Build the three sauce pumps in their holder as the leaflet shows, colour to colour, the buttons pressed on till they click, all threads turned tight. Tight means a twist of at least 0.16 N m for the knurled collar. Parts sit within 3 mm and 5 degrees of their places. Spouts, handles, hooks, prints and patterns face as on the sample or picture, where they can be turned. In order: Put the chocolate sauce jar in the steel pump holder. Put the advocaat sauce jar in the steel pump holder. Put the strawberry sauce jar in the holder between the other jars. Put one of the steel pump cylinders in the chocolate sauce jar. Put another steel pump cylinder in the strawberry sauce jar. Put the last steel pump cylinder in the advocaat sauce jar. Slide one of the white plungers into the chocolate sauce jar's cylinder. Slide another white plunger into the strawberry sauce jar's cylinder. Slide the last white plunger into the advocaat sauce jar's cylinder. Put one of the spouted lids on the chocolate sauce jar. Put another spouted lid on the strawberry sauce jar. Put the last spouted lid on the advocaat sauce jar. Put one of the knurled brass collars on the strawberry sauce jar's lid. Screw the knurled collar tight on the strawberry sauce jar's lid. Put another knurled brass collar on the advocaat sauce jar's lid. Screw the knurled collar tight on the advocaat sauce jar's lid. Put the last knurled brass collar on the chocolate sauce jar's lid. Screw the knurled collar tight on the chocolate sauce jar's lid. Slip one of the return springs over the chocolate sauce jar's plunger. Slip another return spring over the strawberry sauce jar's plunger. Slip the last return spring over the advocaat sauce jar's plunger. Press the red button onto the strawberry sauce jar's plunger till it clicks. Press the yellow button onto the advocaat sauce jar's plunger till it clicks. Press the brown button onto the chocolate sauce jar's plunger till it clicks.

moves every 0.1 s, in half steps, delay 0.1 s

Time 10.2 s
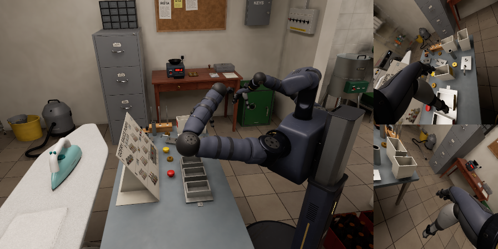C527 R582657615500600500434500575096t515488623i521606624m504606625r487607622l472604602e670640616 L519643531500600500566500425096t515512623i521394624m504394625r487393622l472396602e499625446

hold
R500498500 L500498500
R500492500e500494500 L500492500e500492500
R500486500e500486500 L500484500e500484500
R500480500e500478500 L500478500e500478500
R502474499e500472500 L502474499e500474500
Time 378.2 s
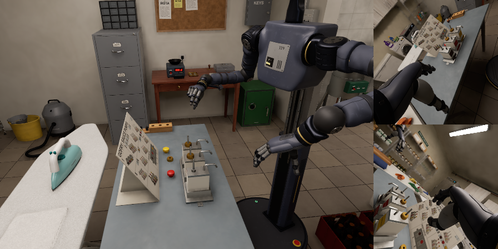C527 R506628549464572441485433427042t515518624i524575626m506575625r490540566l479539560e592613636 L570622409500600500587500450096t515512623i521394624m504394625r487393622l472396602e664552404

hold
R499496498498500501500
R493490495495502504500e497502500
R487480490491504508500e493502501
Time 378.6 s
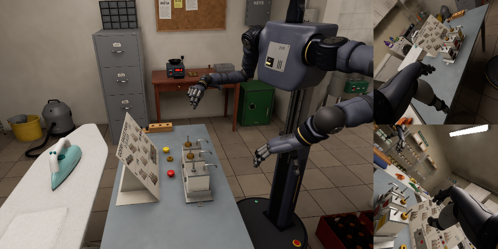C527 R506628549464572441485433428042t515518624i524575626m506575625r490540566l479539560e592613636 L570622409500600500587500450096t515512623i521394624m504394625r487393622l472396602e664552404

R480468485486506511500e489502499
R475456482483510514500e486502498
R468446482478514515500e480502498
R461442483477518516500e478504498
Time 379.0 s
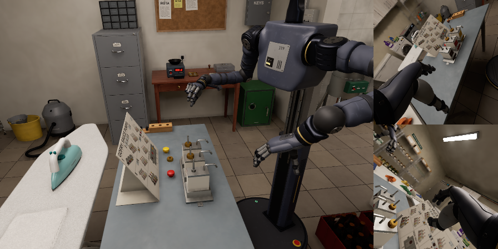C527 R502621546456563436487425435042t515518624i524575626m506575625r490540566l479539560e589614636 L570622409500600500587500450096t515512623i521394624m504394625r487393622l472396602e664552404

R455440485477522513500e473504496
R451444490478526510500e471504495
R446452497479530506500e469504494
R444466501486534498500e467504494
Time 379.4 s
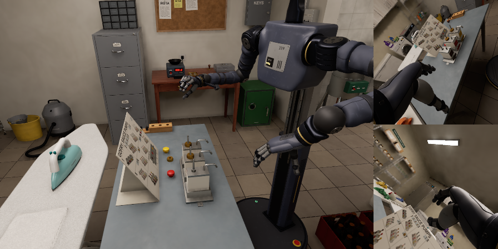C527 R491608542440547435486414451042t515518624i524575626m506575625r490540566l479539560e583614635 L570622409500600500587500450096t515512623i521394624m504394625r487393622l472396602e664552404

R446482503492534491500e467502494
R451502503500534484500e465500495
R458528503510530477500e462500494
R472546500519524469500e463498496
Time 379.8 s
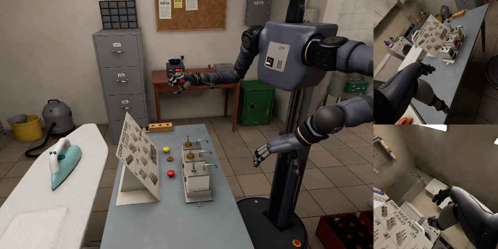C527 R479604543428547449470413462042t515518624i524575626m506575625r490540566l479539560e575614634 L570622409500600500587500450096t515512623i521394624m504394625r487393622l472396602e664552404

R489562496527518463500e461494496
R501568494533512458500e460496491
R502562499532508456500e458502483
R500546497525506457500e457506473
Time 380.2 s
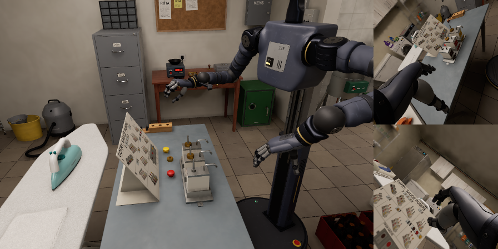C527 R476617544438573470443432453042t515518624i524575626m506575625r490540566l479539560e567614633 L570622409500600500587500450096t515512623i521394624m504394625r487393622l472396602e664552404

R503532495520504458500e456508468
R514524492520498458500e457506465
R524518488520492461500e458506467
R531512488518486465500e462502469
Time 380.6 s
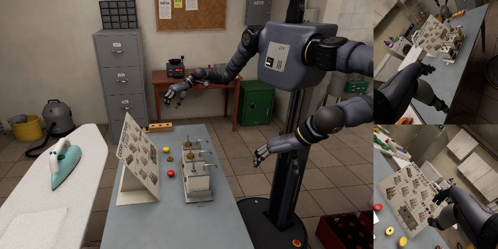C527 R478626543464592485425462445042t515518624i524575626m506575625r490540566l479539560e558615626 L570622409500600500587500450096t515512623i521394624m504394625r487393622l472396602e664552404

R534504488516484469500e465500472
R531498491514484473500e467500472
R527494491512484477500e471500474
R522492492509486482500e477498478
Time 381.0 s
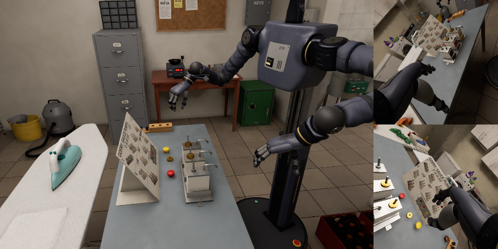C527 R486628541488599495426488434042t515518624i524575626m506575625r490540566l479539560e550616620 L570622409500600500587500450096t515512623i521394624m504394625r487393622l472396602e664552404

R518492493507488487500e482498484
R513494497504492489500e487498487
R507496499
hold
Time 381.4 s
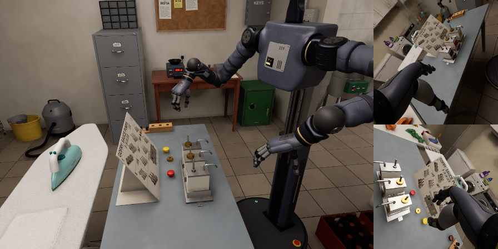C527 R491626540499600500432499427042t515518624i524575626m506575625r490540566l479539560e546615616 L570622409500600500587500450096t515512623i521394624m504394625r487393622l472396602e664552404

R500500500500500500500
hold
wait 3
R498498501
hold
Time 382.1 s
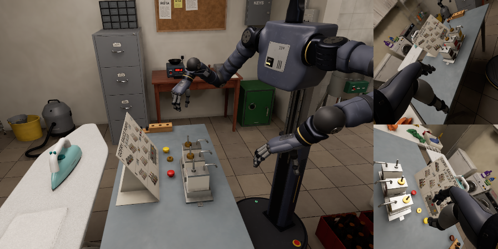C527 R491626539500600500432500427042t515518624i524575626m506575625r490540566l479539560e546615616 L570622409500600500587500450096t515512623i521394624m504394625r487393622l472396602e664552404

hold
hold
B500500506
B500500520
B500500538
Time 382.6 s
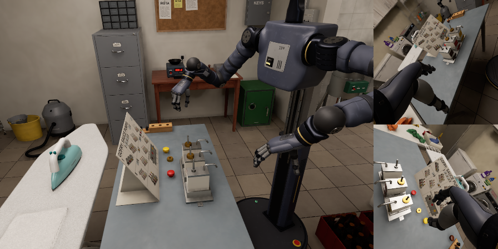C527 R491626539500600500432500427042t515518624i524575626m506575625r490540566l479539560e546615616 L570622408500600500587500450096t515512623i521394624m504394625r487393622l472396602e665552405

L503500497 B500500553
R503498495 L505500496 B500500561
L506500498 B500500562
L503500500 B500500555
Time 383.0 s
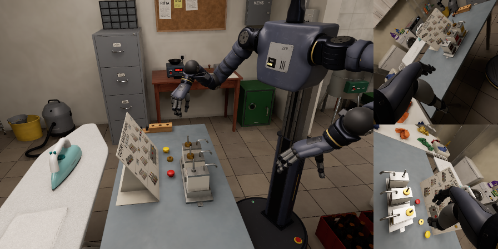C527 R492626520500600500443500418042t515518624i524575626m506575625r490540566l479539560e535615603 L590622402500600500593500463096t515512623i521394624m504394625r487393622l472396602e684552412

B500500541
B500500523
R497502505 L494498502
L494500502
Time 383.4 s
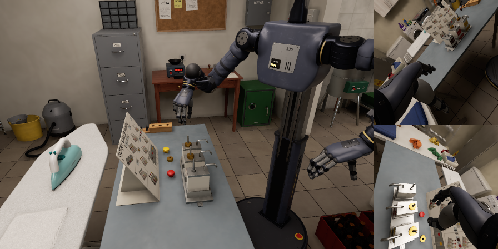C527 R496626502500600500455500411042t515518624i524575626m506575625r490540566l479539560e528615591 L609622398500600500597501476096t515512623i521394624m504394625r487393622l472396602e700551421

R497500503 L496500501
hold
hold
hold
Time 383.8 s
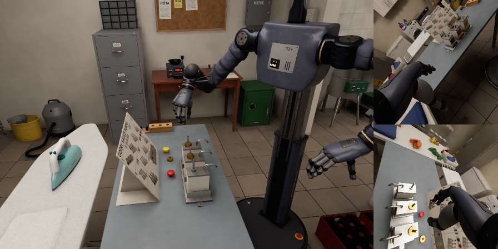C527 R496626503500600500454500411042t515518624i524575626m506575625r490540566l479539560e528615592 L607622399500600500597500476096t515512623i521394624m504394625r487393622l472396602e699552420

R492508509t500498500i500502500m500503500
R482522522500498500500
R469544538i500502500
R458562549500496500500
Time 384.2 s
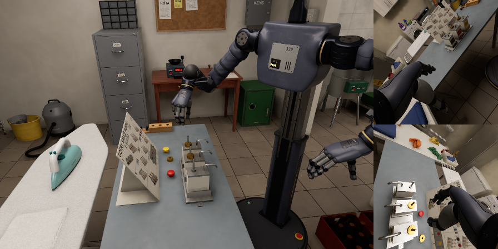C527 R494628505500600500455500411045t515517624i524577626m506577625r490540566l479539560e529615594 L608622398500600500597500476096t515512623i521394624m504394625r487393622l472396602e699552420

R457578552500494500500
R461588547500494500500
R464594542500494500500
R467596539500494500500
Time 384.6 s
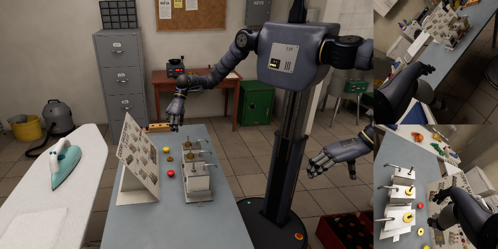C527 R485644516500600500458500409047t515517624i524578626m506578625r490540566l479539560e533613604 L607622399500600500597500476096t515512623i521394624m504394625r487393622l472396602e699552420

R469598538501494502500
R472600535500494503500e514510499
R474600531498494501500e512514490
R475600530500494500500e506512482
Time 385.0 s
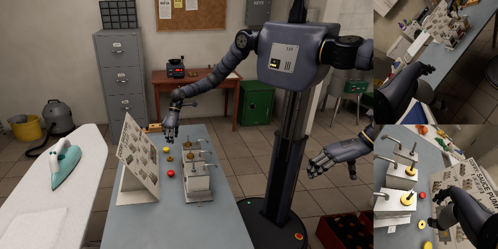C527 R478666524500600500463500407047t515517624i524578626m506578625r490540566l479539560e537614607 L607622399500600500597500476096t515512623i521394624m504394625r487393622l472396602e699552420

R477598526500494500500
R480592523
R485568517501496502500
R489542512
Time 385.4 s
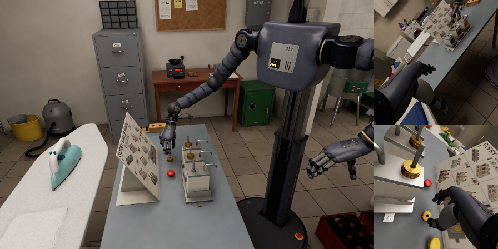C527 R473687530501600500466500406047t515517624i524578626m506578625r490540566l479539560e537617601 L607622399500600500597500476096t515512623i521394624m504394625r487393622l472396602e699552420

R497520505
R500506503
hold
R500498500
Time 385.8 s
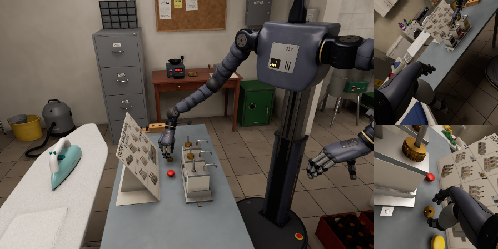C527 R472693531500600500468500405047t515517624i524578626m506578625r490540566l479539560e536618599 L607622399500600500597500476096t515512623i521394624m504394625r487393622l472396602e699552420

R500500500
R500512500
R499522498497500500500
R499526498
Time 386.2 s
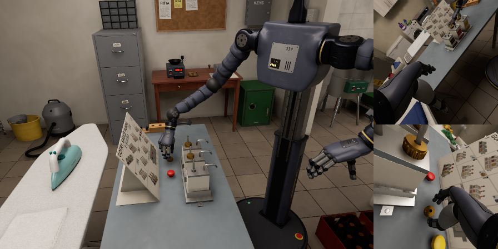C527 R472695531500600500468500405047t515517624i524578626m506578625r490540566l479539560e536618598 L607622399500600500597500476096t515512623i521394624m504394625r487393622l472396602e699552420

R499526498
R500520500
R500512500
R500506500
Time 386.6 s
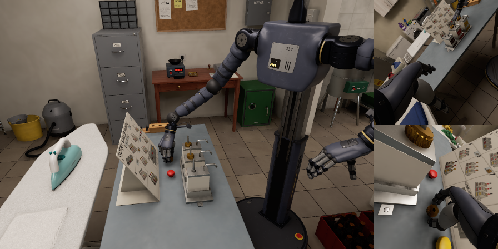C527 R472700531500600499468499405047t515517624i524578626m506578625r490540566l479539560e536619595 L607622399500600500597500476096t515512623i521394624m504394625r487393622l472396602e699552420

hold
hold
Rt500505500i500495500m500496500
Rm500495500
Rt500505500i500494500m500495500
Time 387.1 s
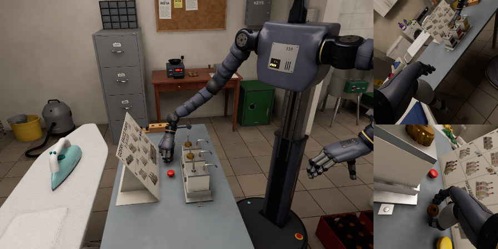C527 R472700531500600499468499405042t515519624i524575626m506576625r490540566l479539560e536620595 L607622399500600500597500476096t515512623i521394624m504394625r487393622l472396602e699552420

Rt500504500i500494500m500495500
Rt500504500i500494500m500495500
Rt500504500i500494500m500495500
Rt500504500i500494500m500495500
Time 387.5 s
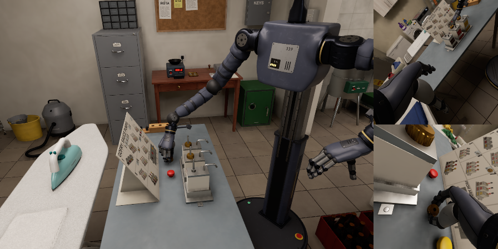C527 R472700531500600499468499405031t515523625i524568626m506569625r490540566l479539560e536620595 L607622399500600500597500476096t515512623i521394624m504394625r487393622l472396602e699552420

Rt500499500i500499500m500495500
Rt501503499i499497499m500499499
Rt502514497i499493498m500496498r500501499l500500499
Rt502525493i498488496m500492496r500500497l501500497
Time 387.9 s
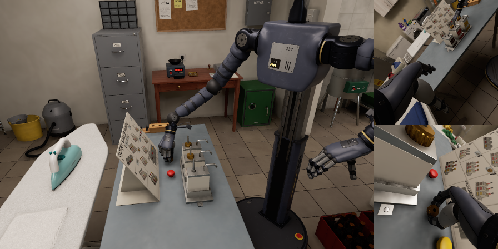C527 R472700531500600499468499405029t515523625i524566626m506567625r490540566l479539560e536620595 L608622399500600500597500476096t515512623i521394624m504394625r487393622l472396602e699552420

Rt503527492i498486496m499490496
Rm499489496r500500497l501501497
R500494500t504526492i498485495r500500497l501500497
R502488499r500500497l500500498
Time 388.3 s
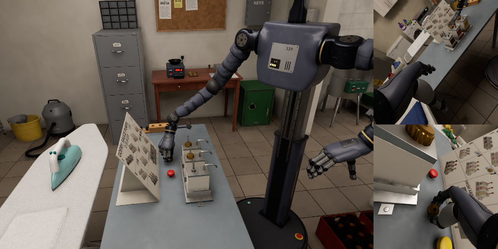C527 R472700531500600499468499405026t514525624i524566626m506566625r490540562l479539556e536620595 L607622399500600500597500476096t515512623i521394624m504394625r487393622l472396602e699552420

R502472493500494500500t504527491i498484495m500489496r500500497l500500498
R506458482500486500500r500500497l500500498
R513440462500472500500t504528490l500501498
R519428438502460499500i497484495r500501498l500501498
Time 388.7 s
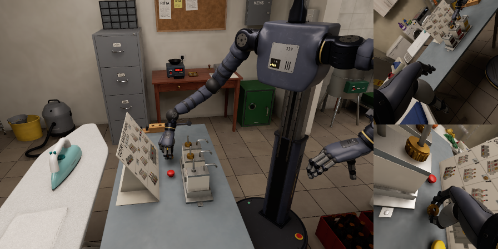C527 R473693528500600499475499403026t514525624i525566626m506566625r491540559l479539553e536618597 L607622399500600500597500476096t515512623i521394624m504394625r487393622l472396602e699552420

R523422423500452500500
R522422416500446500500
R522422413500440500500m500488495r499501499l500501499
R524422412499438498500
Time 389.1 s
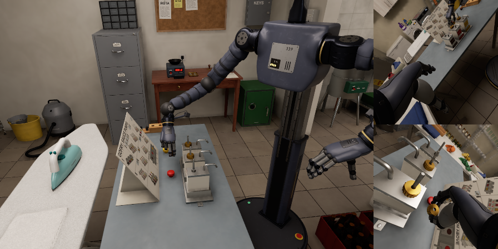C527 R477676511500600500513500401025t514526624i525566626m506566625r491541557l479540552e527615591 L607622399500600500597500476096t515512623i521394624m504394625r487393622l472396602e699552420

R527426412500440497500
R531428411502440499500i497483494r500502499l500501500
R539430412500442500500
R546432414499444498500
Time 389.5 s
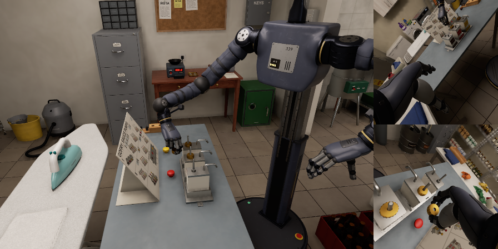C527 R484660492500600500556500417025t514526624i525566626m507566625r490542556l478542551e517609574 L607622399500600500597500476096t515512623i521394624m504394625r487393622l472396602e699552420

R556438416499450498500
R562444417500458500500
R565456422500474500500
R562470427500490500500
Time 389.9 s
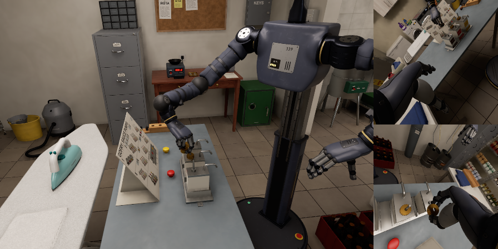C527 R496648473500600500581500441025t514526624i525566626m507566625r490543556l478542551e513604554 L607622399500600500597500476096t515512623i521394624m504394625r487393622l472396602e699552420

R544496452
R522516477
R506518495t505528491
hold
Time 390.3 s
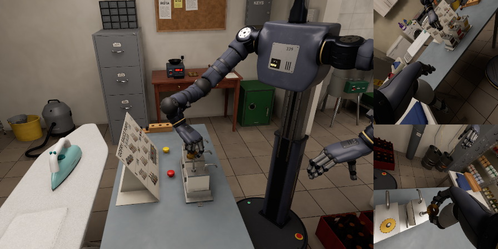C527 R504648464500600500582500443025t514526624i525566626m507566625r490543556l478542551e516603545 L608622398500600500597500476096t515512623i521394624m504394625r487393622l472396602e699552420

hold
hold
R500504500497498500500
R500510500
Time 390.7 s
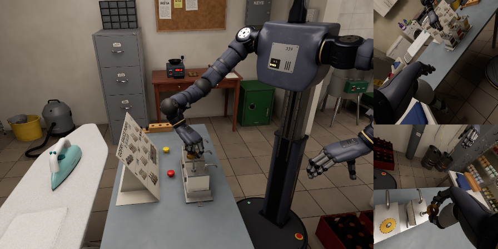C527 R504648465500600500582500443026t515525624i525566626m507566625r490543556l478542551e516603545 L607622399500600500597500476096t515512623i521394624m504394625r487393622l472396602e699552420

R500512500
R500512500
R498512501
R501512502
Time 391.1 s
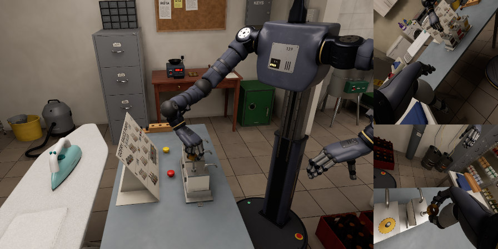C527 R504651464501600499582499443026t515525624i525566626m507566625r490543556l478542551e517604545 L607622399500600500597500476096t515512623i521394624m504394625r487393622l472396602e699552420

R501510502
R500512500
R500516500
R500520500
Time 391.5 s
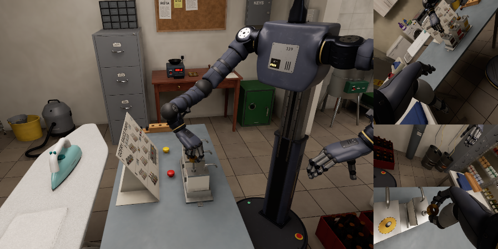C527 R504654464501600499582499443026t515525624i525566626m507566625r490543556l478542551e517605545 L608622399500600500597500476096t515512623i521394624m504394625r487393622l472396602e699552420

R500526500
R502530499
R502530499
R500524500
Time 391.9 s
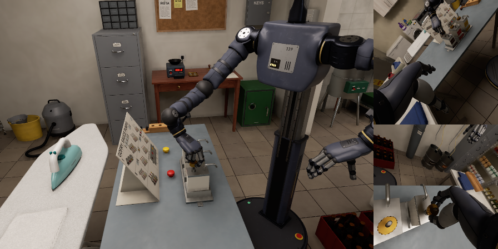C527 R504660464501600499582499443026t515525624i525566626m507566625r490543556l478542551e519605544 L607622399500600500597500476096t515512623i521394624m504394625r487393622l472396602e699552420

R500516500t505529490m499489496
R500510500
R500506500
R500504500
